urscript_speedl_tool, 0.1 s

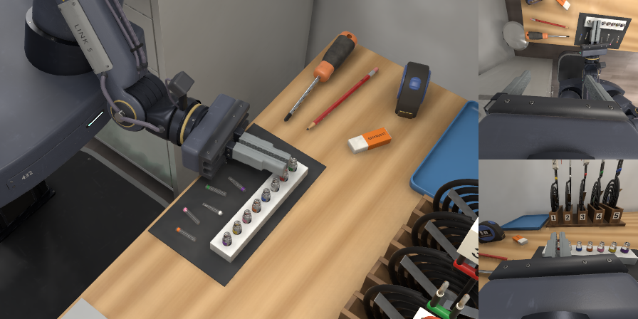R 66 699 503, 89 1 -46, -46 0 -89, 5. L 58 441 690, 0 100 0, -61 0 -79, 110. Camera 748, 1 81 59, 100 -2 0

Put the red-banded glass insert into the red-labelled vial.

speedl(in_tool([0.000, 0.000, 0.000, 0.00, 0.00, 0.00]), a=5) # right
rq_move(243) # right
speedl(in_tool([0.000, 0.000, 0.000, 0.00, 0.00, 0.00]), a=5) # left
rq_move(0) # left
